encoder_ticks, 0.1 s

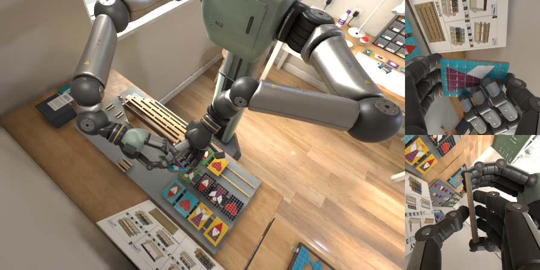R joints 85 12 -95 53 -43 57 -1, 615 119 1173, -30 86 -41, -77 3 64, 4, tips 0 -13 145, 23 9 147, 0 9 147, -23 9 147. L joints 96 48 -101 126 -57 -49 -41, 608 145 1170, 79 -12 -60, 57 -24 79, 83, tips 0 52 145, 23 -48 147, 0 -48 147, -23 -49 146. Torso joints 884. Base. Camera 776 296 1742, -45 -23 -86, -60 79 11
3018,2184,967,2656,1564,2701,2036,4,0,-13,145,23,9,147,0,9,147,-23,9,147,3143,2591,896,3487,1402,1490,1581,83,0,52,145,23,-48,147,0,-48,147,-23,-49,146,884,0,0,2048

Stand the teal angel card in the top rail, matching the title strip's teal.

3018,2189,968,2660,1563,2701,2035,0,0,-1,139,23,3,144,0,3,144,-23,3,144,3144,2587,897,3486,1398,1490,1587,70,0,53,145,23,-49,147,0,-49,147,-23,-50,146,884,0,0,2048
